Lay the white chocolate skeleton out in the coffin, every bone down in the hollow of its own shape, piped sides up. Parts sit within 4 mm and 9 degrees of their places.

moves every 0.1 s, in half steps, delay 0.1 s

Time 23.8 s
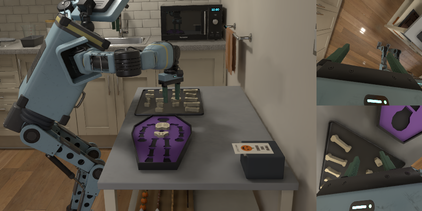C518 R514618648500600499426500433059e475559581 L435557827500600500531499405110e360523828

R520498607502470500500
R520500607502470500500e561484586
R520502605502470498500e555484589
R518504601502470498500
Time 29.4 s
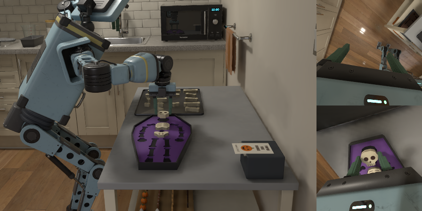C518 R503623612500600500600500494049e444569561 L435557828500600499531499405110e360523828

hold
R500508502
R502514504500502500500
R502516504
R500516502
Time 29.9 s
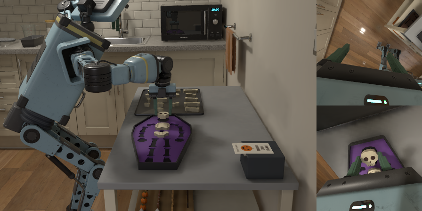C518 R503625613500600500600500493049e445569562 L435557828500600499531499405110e360523828

R500516500
R500514500
R500510500
R500508500
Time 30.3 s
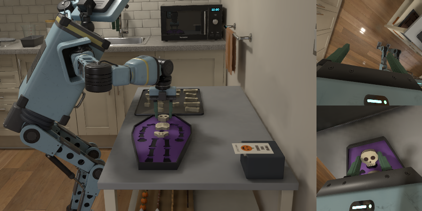C518 R503628613500600500600500493049e445569562 L435557828500600499531499405110e360523828

hold
hold
R500500500
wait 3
R500500500500500500510
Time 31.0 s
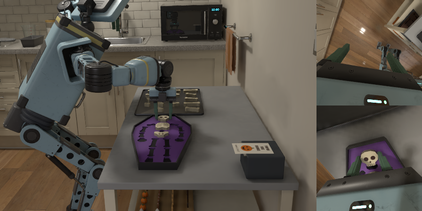C518 R503628613500600500600500493049e445569562 L435557828500600499531499405110e360523828

R500500500500500500505
hold
hold
R500496500
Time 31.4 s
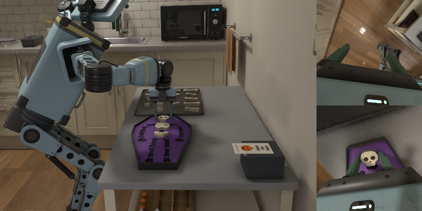C518 R503628613500600500600500493054e445569562 L435557828500600499531499405110e360523828

R500484500
R500470506500504500500
R495460520500516500500
R489458543500526500500
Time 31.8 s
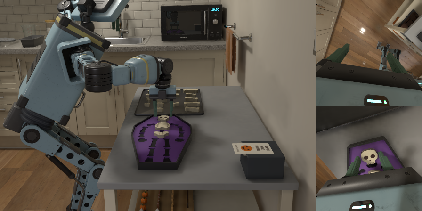C518 R503624614500600500599500490054e446568562 L435557827500600499531499405110e360523828

R484470571500534500500
R479484591500540500500
R476494599500542500500
R476498603500542500500
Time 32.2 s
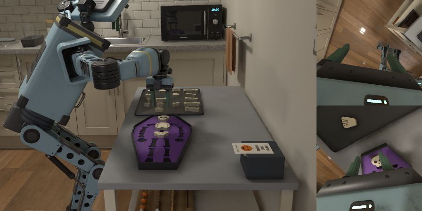C518 R499618630500600500593500464054e457566567 L435557828500600500531499405110e360523828

R478500603500540500500e579482551
R478500603502540500500e579478559
R476500603502542500500e576480565
R474500603502542500500e576482577
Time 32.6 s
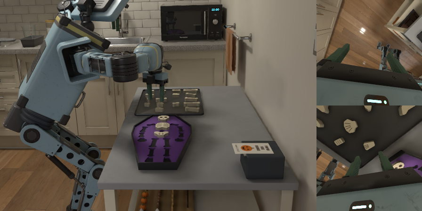C518 R494618652500600500578500438054e474562580 L435557828500600500531500405110e361523828

R476500603500542500500e575482585
R478500601500542500500e569486592
R478502599502542500500e561488594
R479506591502542500500
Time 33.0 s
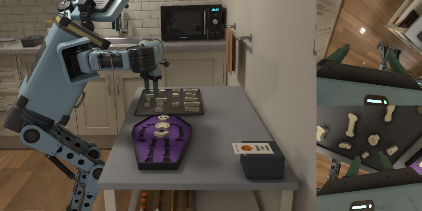C518 R488618674500600499556499417054e489559599 L435557828500600500531499405110e361523828

R482514575502542500500
R487520555502538500500
R492522532500532500500
R497518514500524500500
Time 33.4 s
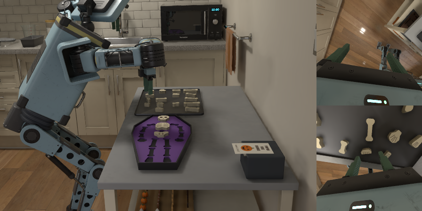C518 R485621688500600500532500405054e494559611 L435557828500600500531499405110e361523828

R500510504
hold
hold
R500510498500498500491
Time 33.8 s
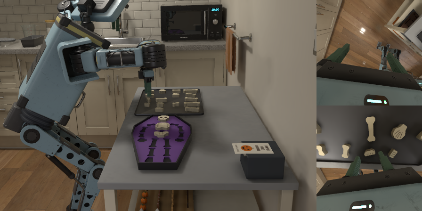C518 R485624689500600500522500402054e495561613 L435557828500600499531499405110e361523828

R500522496
R500528496500498498500
R500528498
R500520500
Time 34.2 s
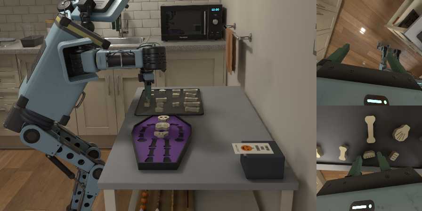C518 R485628689500600500523500403045e495563613 L435557828500600499531499405110e360523828

R500514500e500500502
hold
hold
hold
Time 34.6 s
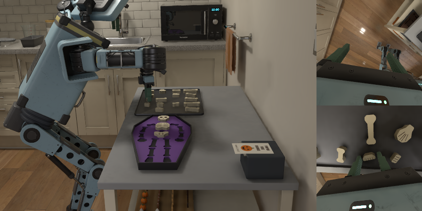C518 R485631689500600500523500403045e495564613 L435557828500600499531499405110e360523829

hold
R500500500500500500487
hold
hold
hold
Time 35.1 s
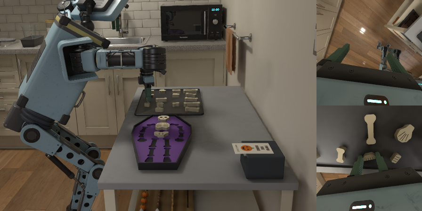C518 R485631689500600500523500403035e495564613 L435557828500600499531499405110e360523829

R500498500
R500484500500500500496
R502470498500502500500
R505458480500516500500
R509454456500534500500
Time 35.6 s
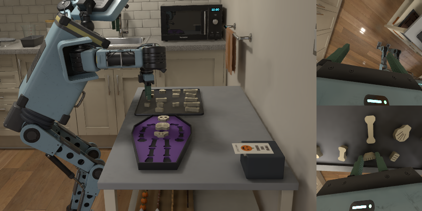C518 R485626688500600500521500402035e495561611 L435557828500600499531499405110e360523829

R514464425500548500500
R520480401500556502500
R520492391500560502500
R520500389498560500500e426508400 Le500500498
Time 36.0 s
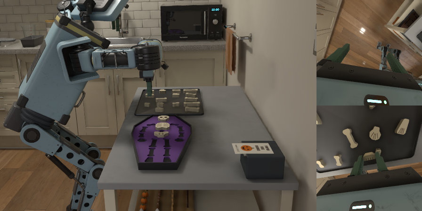C518 R488620671500600501484501401035e483561590 L435557828500600499531499405110e360523829

R522502389498560500500e421512407
R522500389500560500500e413518415
R522500389500560500500e410518425
R520500389498560500500
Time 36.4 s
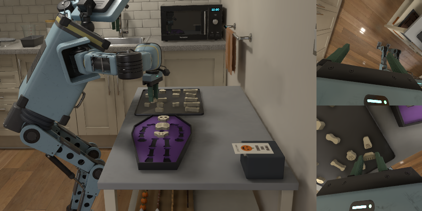C518 R493620647500600501442500418035e465564572 L435557828500600499531499405110e360523828

R520500389498560500500
R522500389498560500500
R522500391498558500500
R520502395498558500500
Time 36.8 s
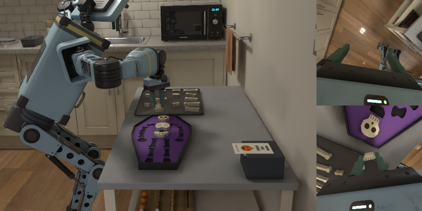C518 R498620623500600500413500452035e447568562 L435557828500600499531499405110e360523828

R517506409498560500500
R514512425498558500500e463512490
R511514451498550500500e476510495
R506516472500538500500e486508499
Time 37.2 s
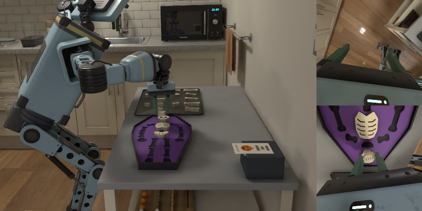C518 R501621606500600500401500488035e440569560 L435557828500600499531499405110e360523828

R503510488500522500500
hold
hold
hold
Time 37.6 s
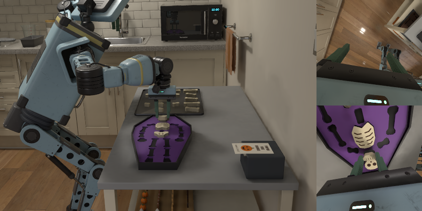C518 R502623602499600499400499507035e438570559 L435557828500600499531499405110e360523828

R500506500
R500512498
R500516498500498500500
R500516498
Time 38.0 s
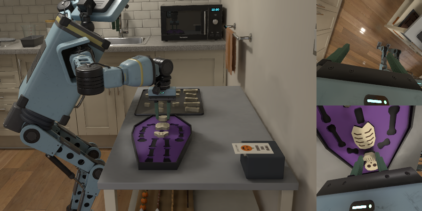C518 R502625602499600499400499506035e438570559 L435557828500600499531499405110e360523828

R500516498
R500512500
R500510500
R500508500
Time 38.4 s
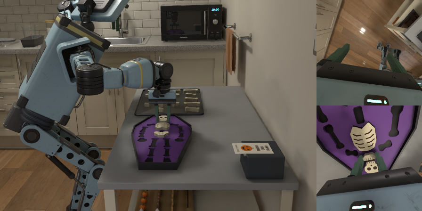C518 R502628602499600499400499506035e438570559 L435557828500600499531499405110e360523828

hold
hold
R500502500500500500510
R500502500500500500505
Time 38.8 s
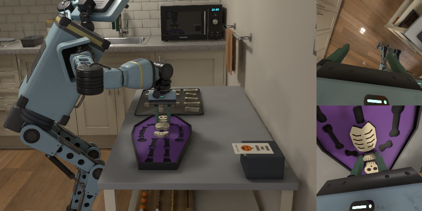C518 R502629602500600499400500506043e438570559 L435557828500600499531499405110e360523828

R500498500
R500486500
R500474504500498500500
R499462516500488500500
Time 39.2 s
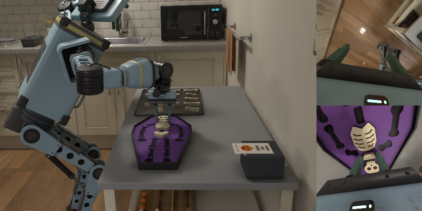C518 R502626602500600500400500505040e438570559 L435557828500600499531499405110e360523828

R500456534500476500500
R500464562500468500500
R499478588500462500500
R498490600500458500500
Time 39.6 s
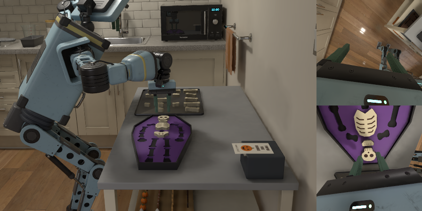C518 R502619615500600499401500483040e446568562 L435557827500600500531499405110e360523828

R500498604500458500500
R498500604500460500500
R498500604502460500500e579478547 Le502500500
R498500606502458500500
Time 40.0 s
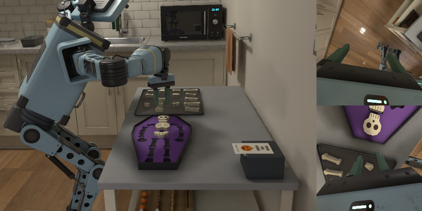C518 R501618637500600499411500454040e462565570 L435557827500600500531500405110e360523828

R500498604500458500500
R498502600500460500500
R499504594502460500500
R499512580502460500500e555490561
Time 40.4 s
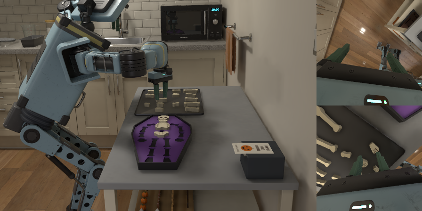C518 R501619659500600499430500429040e479561585 L435557828500600500531500405110e360523828

R498520562502460500500e539494550
R500522538502466500500
R499520518502474500500
R500512506500486500500
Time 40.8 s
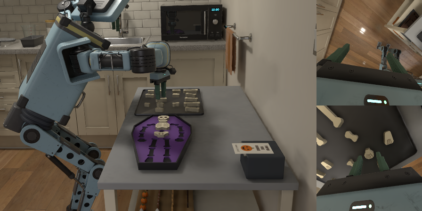C518 R501623668500600500450500413040e485561592 L435557828500600499531499405110e360523828

R500504502
hold
hold
R500512500502500500503
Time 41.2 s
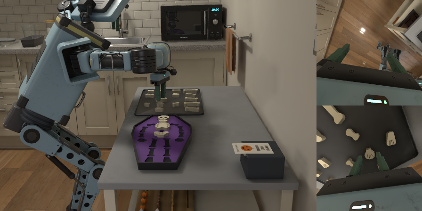C518 R501624668500600500452500412040e485562593 L435557828500600499531499405110e360523828

R500524500500498500500
R500528498
R500524500
R500520500
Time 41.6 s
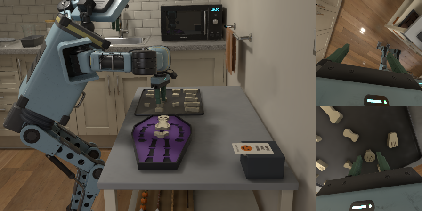C518 R501628668500600500453500412043e485563593 L435557828500600499531499405110e360523828

R500514500
R500506500
R500502500
hold
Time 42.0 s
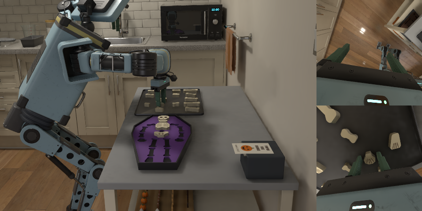C518 R501631668500600500452500412043e486565593 L435557828500600499531499405110e360523828

hold
R500500500500500500486
hold
hold
hold
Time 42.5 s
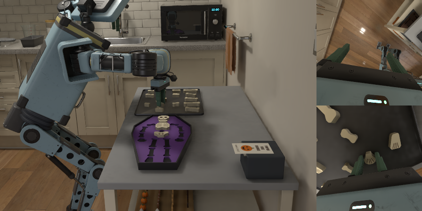C518 R501631668500600500452500412033e486565593 L435557828500600499531499405110e360523828

R500496500
R500484500
R500470496502498498500
R503458480500486500500
R506454458500472500500
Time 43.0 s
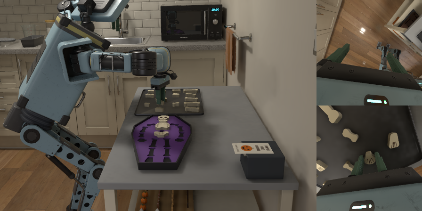C518 R501626668501600500454501411033e484563591 L435557828500600499531499405110e360523828

R510464428500462500500
R512480403500454500500e436500428
R514492391500452500500e426506428
R516498389500452500500e424512433
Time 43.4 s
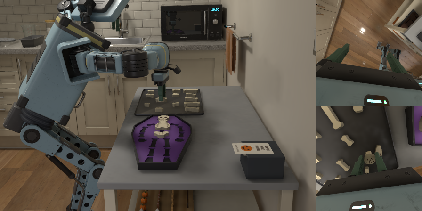C518 R503620654501600501478501402033e475562581 L435557828500600499531499405110e360523828

R517500387498452500500
R515500387498452500500
R514500389498452500500
R516500389498450500500
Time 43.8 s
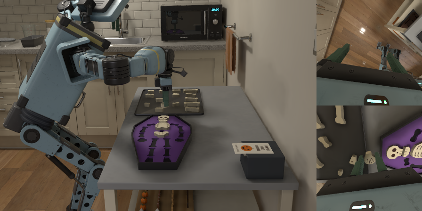C518 R507620627500600501518501402033e455566566 L435557828500600499531499405110e360523828

R516500389500450500500
R514500389500452500500
R514502389498452500500
R516500389498450500500
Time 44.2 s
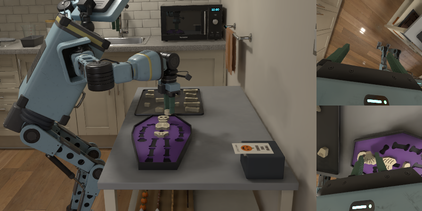C518 R510620603500600501551501414033e443568561 L435557828500600499531499405110e360523828

R516500389500450500500e472510492
R516500389500450500500e480510495
R514500391498452500500e488506497
R514500397498452500500e496500500
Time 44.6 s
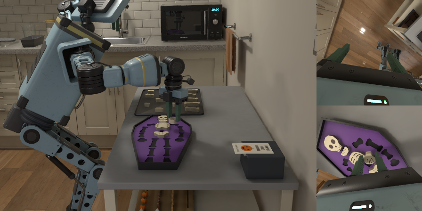C518 R514620578500600501579501438033e438570559 L435557827500600499531499405110e361524828

R513506409500450500500e502498502
R512512427500452500500e506498504
R509516450498458500500e506498504
R504516472498468500500e502500502
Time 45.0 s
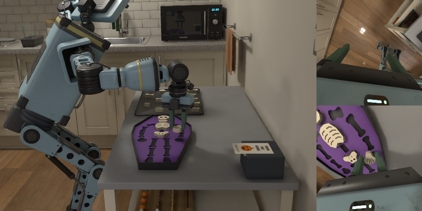C518 R516621560499600501595501469033e439570560 L435557827500600499531499405110e360523828

R503510488498482500500e500500500
Re500500500
R500500500
hold
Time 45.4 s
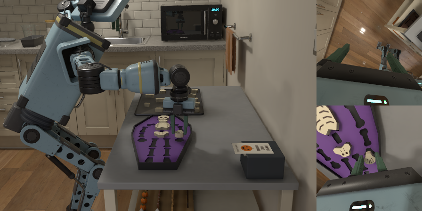C518 R517623558499600500598501480033e440570560 L435557828500600499531499405110e360523828

hold
R502506502502500498500
R504514504
R502516504502500498500
R502516502
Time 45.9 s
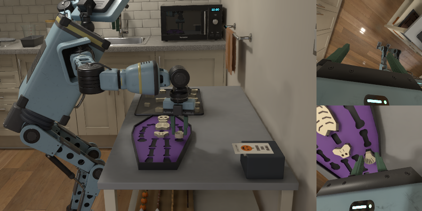C518 R517625558500600501598500480033e439570560 L435557828500600499531499405110e360523828

R500514500
R500512500
R500510500
R500508500
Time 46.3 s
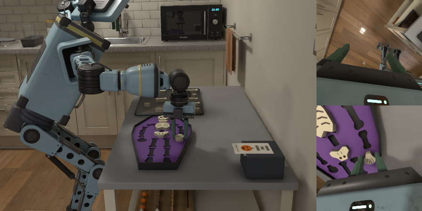C518 R517628558501600502598500480033e439570560 L435557828500600499531499405110e360523828

hold
hold
R500500500500500500510
R500500500500500500504
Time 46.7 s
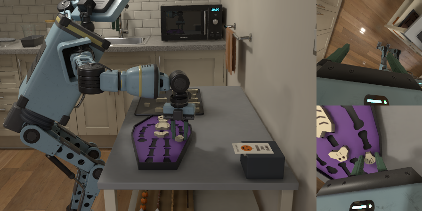C518 R517629558501600502598500480034e439570560 L435557828500600499531499405110e360523828

R500498500
R502486500
R500472504500502500500
R499460522500510500500
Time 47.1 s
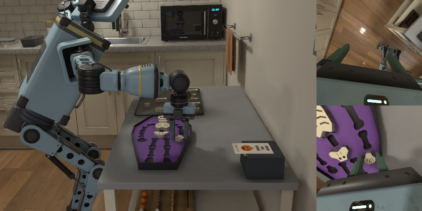C518 R517627558501600502598500480037e439570560 L435557827500600499531499405110e360523828

R497456544500518500500
R496466572500524500500
R492480596500528500500
R492492608500528500500
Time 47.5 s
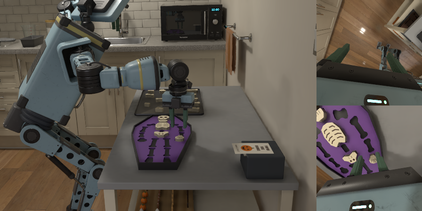C518 R517619568501600501595500468037e439569560 L435557828500600499531499405110e360523828

R494498610500528500500
R494500610500530500500
R492500612500530500500
R492502612502530500500
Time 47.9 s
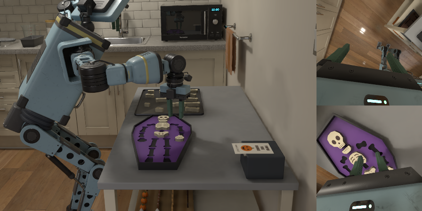C518 R515618594501600500584499446037e445568561 L435557828500600499531499405110e360523828

R494500610502530500500
R494500610500530502500
R494500612500530502500e562484532 Le498500500
R492500612502528500500
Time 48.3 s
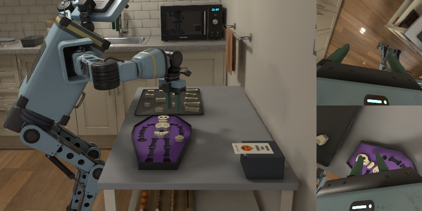C518 R513618618501600500571500429037e457566567 L435557827500600500531499405110e360523828

R494496610502530498500
R492502610500530500500
R492502610500530500500
R492500612500530500500e572482564
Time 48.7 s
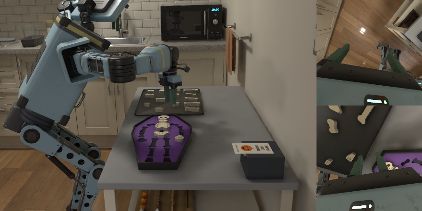C518 R511618642501600500554499416037e472563577 L435557827500600500531500405110e360523828

R492498612502530500500e570480572
R494498610502530500500e565482580
R492502610500528500500e563486586
R494500610500528500500e557488591
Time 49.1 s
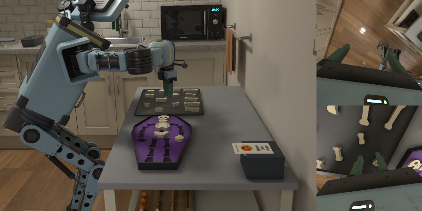C518 R509618665501600500534499406037e486559595 L435557828500600500531500405110e360523828

R494500610502530500500e551490595
R494500612502530500500
R492500610500530500500
R492500610500530500500
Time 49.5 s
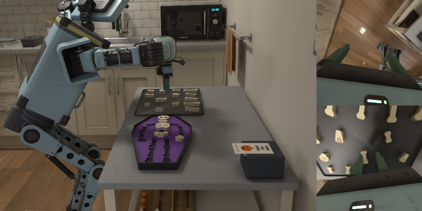C518 R508618686500600499515499401037e494558610 L435557827500600500531500405110e360523828

R492500610502528500500
R492500610502528500500e514492605
R492502604500530500500
R495510590500530498500
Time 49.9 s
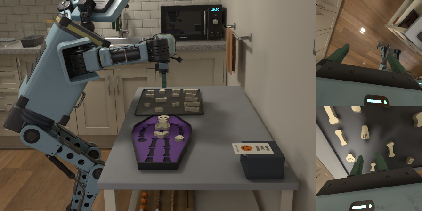C518 R506618713500600499490499400037e499557639 L435557827500600500531500405110e360523828

R496518572502528498500
R497524544502524500500
R499524522502518500500
R500514508502510500500
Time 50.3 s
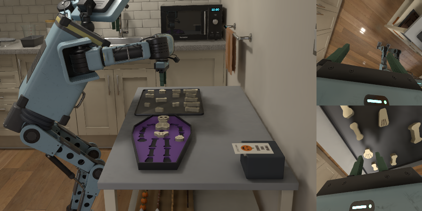C518 R505623726500600499471499404037e499560650 L435557828500600500531499405110e360523828

hold
hold
R500512498498498498506
R500524498
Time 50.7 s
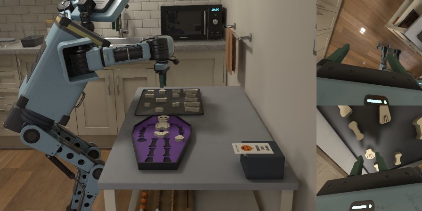C518 R504624727500600500468500405037e499560650 L435557828500600499531499405110e360523828

R498528498
R498526500
R500520500
R500514500
